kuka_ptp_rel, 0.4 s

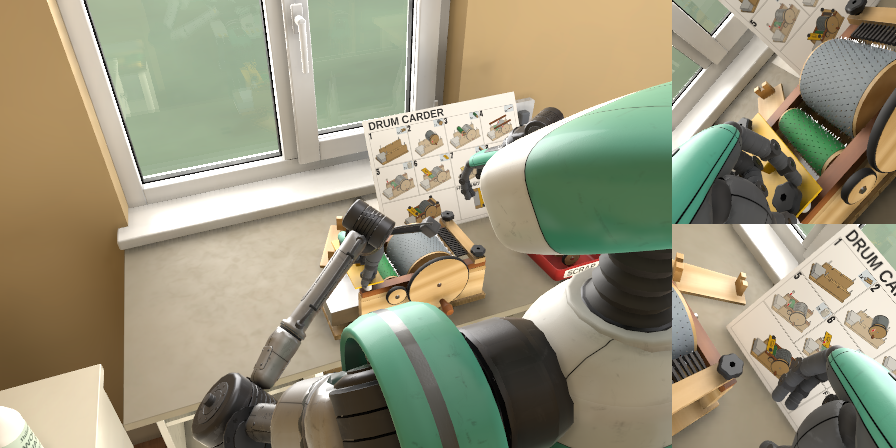R joints 74 53 -68 87 75 -59 6, 596 -236 1013, -1 0 -100, 90 44 -1, 36, tips 15 22 125, 24 72 125, 6 73 125, -10 40 66, -21 39 60. L joints 42 32 -45 118 29 -90 38, 475 73 991, 0 3 -100, -97 26 1, 8, tips 5 -30 125, 26 -61 125, 6 -44 70, -10 -42 62, -21 -40 56. Torso joints 320. Base. Camera -215 331 1655, 77 -22 -59, -31 -95 -5

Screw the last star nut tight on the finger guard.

R: PTP_REL {A1 -0.02, A2 0.11, A3 0.02, A4 0.13, A5 0.01, A6 0.01, A7 0.03}
R: GRIP(36.0)
L: PTP_REL {A1 0.00, A2 0.00, A3 -0.02, A4 0.09, A5 -0.04, A6 -0.06, A7 0.05}
L: GRIP(5.3)
L: SET_thumb({thumb_x -9.5, thumb_y 11.9, thumb_z 1.1})
L: SET_index({index_x 9.0, index_y -11.0, index_z 2.9})
